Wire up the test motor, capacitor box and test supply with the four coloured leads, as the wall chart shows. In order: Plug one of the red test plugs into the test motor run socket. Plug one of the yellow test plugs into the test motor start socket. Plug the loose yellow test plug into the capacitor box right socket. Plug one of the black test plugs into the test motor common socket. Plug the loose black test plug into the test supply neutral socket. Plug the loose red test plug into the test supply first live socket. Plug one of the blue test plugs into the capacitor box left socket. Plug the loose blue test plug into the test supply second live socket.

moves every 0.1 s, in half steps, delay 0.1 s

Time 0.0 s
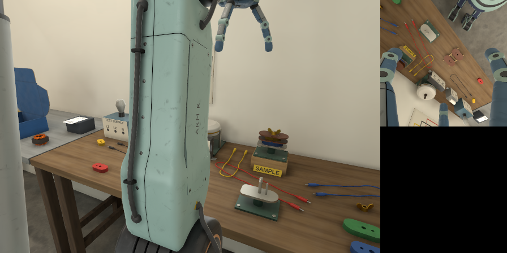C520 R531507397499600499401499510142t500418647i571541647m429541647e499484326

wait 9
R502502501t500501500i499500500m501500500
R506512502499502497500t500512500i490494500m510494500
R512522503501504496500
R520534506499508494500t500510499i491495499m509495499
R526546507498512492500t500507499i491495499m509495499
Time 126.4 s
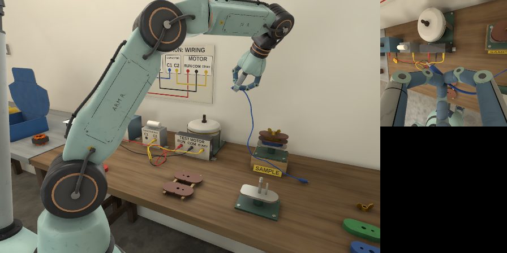C520 R544544451473584547543554428001t500492629i509502633m491502633e485499382

B497539500
B497538500
B497537500
B497536500
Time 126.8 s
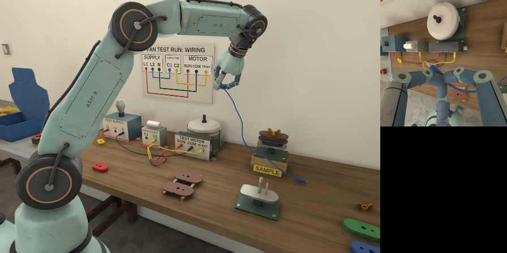C520 R528544457473584547543554428001t500492629i509502633m491502633e469499388

B497535500
B497534500
B497533500
B498531500
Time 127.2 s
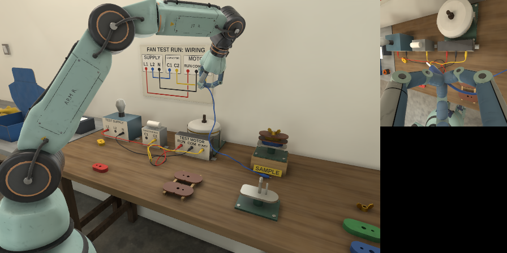C520 R514544462473584547543554428001t500492629i508502633m491502633e454499393

B498529500
B498527500
B498526500
B498523500
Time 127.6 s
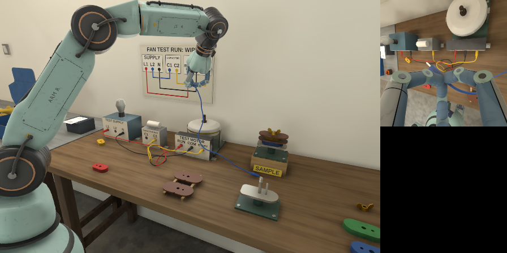C520 R502544466473584547543554428001t500492629i508502633m491502633e442499398

B498521500
B498519500
B498517500
B499515500
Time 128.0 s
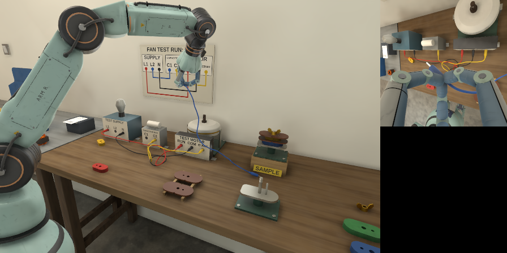C520 R494544470473584547543554428001t500492629i508502633m491502633e433499401

B499512500
B499509500
B499507500
B500505500
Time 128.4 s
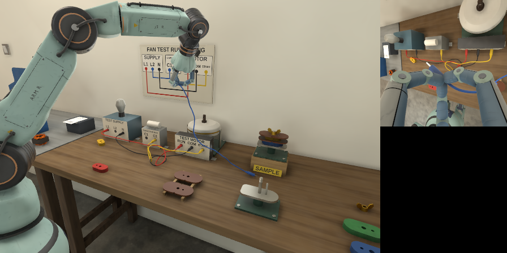C520 R489544471473584547543554428001t500492629i508502633m491502633e428499403

hold
hold
hold
hold
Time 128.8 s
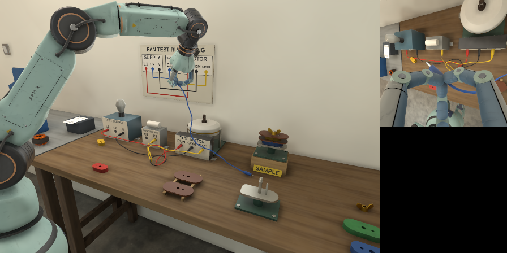C520 R488544472473584547543554428001t500492629i508502633m491502633e427499404

hold
hold
hold
hold
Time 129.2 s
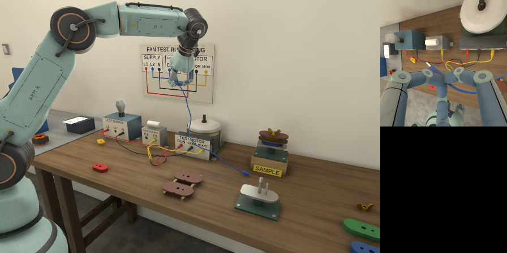C520 R488544472473584547543554428001t500492629i508502633m491502633e427499403

hold
hold
hold
R485514505499504502500
R467532510501508503500
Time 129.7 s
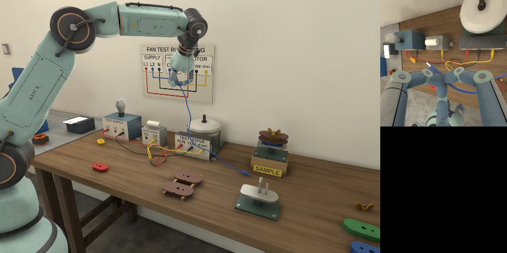C520 R488544472473584547543554428001t500492629i508502633m491502633e427499404

R450550515499514504500
R440564518498522506500
R434574521500528507500
R429580521502532508500
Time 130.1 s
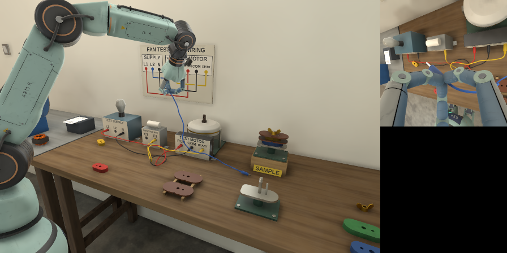C520 R479554475475584549533555423001t500492629i509502633m491502633e418494402

R425586520502536511500
R428588520504538512500
R430590519504540512500
R435590520504542512500
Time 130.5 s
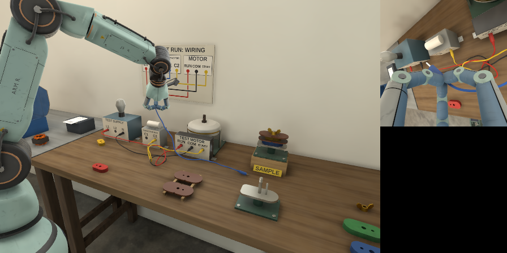C520 R463573480483581556507558419001t500492629i509502633m491502633e407489399

R434594521507546512500
R439592520510544511500
R449584519510540511500
R456578519508536510500
